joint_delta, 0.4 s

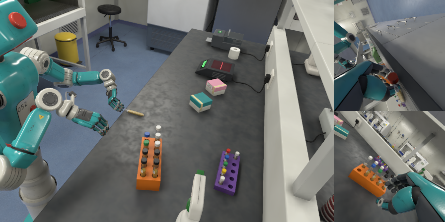R joints 69 40 -43 128 43 -95 65, 376 -78 182, 27 22 -94, 96 0 28, 25, tips 10 13 82, 13 48 82, 3 48 83, -8 48 81, -18 50 72. L joints -2 42 16 101 97 -70 -130, 339 237 10, 80 -16 -57, 20 98 0, 12, tips 9 -19 82, 15 -40 83, 3 -40 83, -8 -33 81, -18 -35 72. Torso joints 379. Camera 603 -570 684, -6 78 -62, 98 15 11

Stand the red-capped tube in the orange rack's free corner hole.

R500500500500500500500499t500500500m499499501r500499500l500500500 L514509500525502505574488t501490498i499508497m500504499r500500500l500500500
